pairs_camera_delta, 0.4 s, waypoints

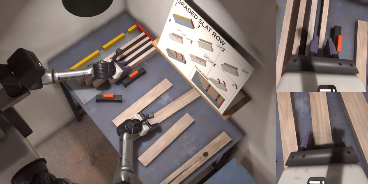R 66 142 1892, 68 -16 72, 56 74 -37, 53. L -68 -128 1967, 62 -16 76, 62 70 -36, 23. Camera 1800, -3 -42 -91

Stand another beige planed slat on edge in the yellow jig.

R: position x=-11 y=-26 z=-38 rotation rx=+2.5 ry=-1.3 rz=+0.5 grip=-10 | L: position x=+5 y=-28 z=-65 rotation rx=-3.3 ry=+2.3 rz=-1.0
